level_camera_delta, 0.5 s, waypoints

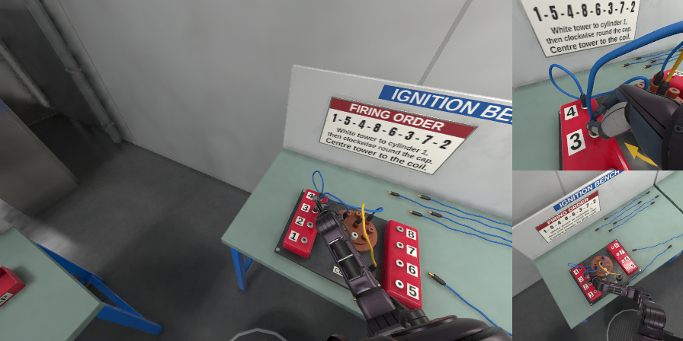R 243 644 439, -31 72 62, 92 7 38, 0, tips 15 29 104, 14 45 105, 5 38 53, -8 34 48, -18 35 43. Base. Camera 1569, 0 71 70, 100 0 0

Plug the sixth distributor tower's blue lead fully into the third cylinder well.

R503497493498500498513t498491500i498514500m500500505r500499507l501498504 B500500500
